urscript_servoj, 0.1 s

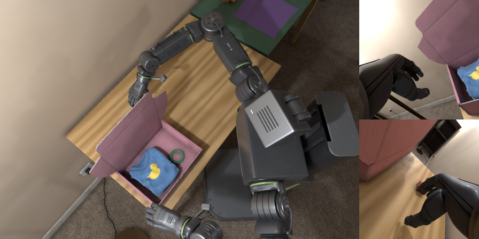R joints 113 69 -118 103 114 -46 -27, 518 -269 96, 3 4 -100, 63 78 5, 61, tips 13 3 104, 18 77 105, 3 76 105, -11 77 102, -23 78 91. L joints 137 86 -113 143 73 -52 43, 424 209 242, 39 -17 -91, -82 38 -42, 27, tips 13 -20 105, 18 -59 105, 3 -59 105, -11 -60 102, -23 -60 92. Torso joints 563. Base. Camera 323 269 1116, 3 -40 -92, -100 3 -4
servoj([1.9790, 1.2010, -2.0584, 1.8015, 1.9880, -0.7944, -0.4758]) # right
rq_move(61) # right
set_thumb([0.013, 0.003, 0.104]) # right
set_index([0.018, 0.077, 0.105]) # right
set_middle([0.003, 0.076, 0.105]) # right
set_ring([-0.011, 0.077, 0.102]) # right
set_little([-0.023, 0.078, 0.091]) # right
servoj([2.3970, 1.5073, -1.9669, 2.4976, 1.2730, -0.9037, 0.7581]) # left
rq_move(171) # left
set_thumb([0.013, -0.020, 0.105]) # left
set_index([0.018, -0.059, 0.105]) # left
set_middle([0.003, -0.059, 0.105]) # left
set_ring([-0.011, -0.060, 0.102]) # left
set_little([-0.023, -0.060, 0.092]) # left
set_torso([0.563])
set_base([0.000, 0.000, 0.0000])

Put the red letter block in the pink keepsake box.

servoj([1.9018, 1.0702, -2.0134, 1.6608, 2.0790, -0.8123, -0.5989]) # right
rq_move(62) # right
set_index([0.017, 0.077, 0.106]) # right
set_little([-0.023, 0.079, 0.090]) # right
servoj([2.3971, 1.5080, -1.9670, 2.4974, 1.2740, -0.9031, 0.7570]) # left
set_index([0.018, -0.059, 0.106]) # left
set_ring([-0.011, -0.059, 0.102]) # left
set_base([0.000, 0.000, 0.0001])
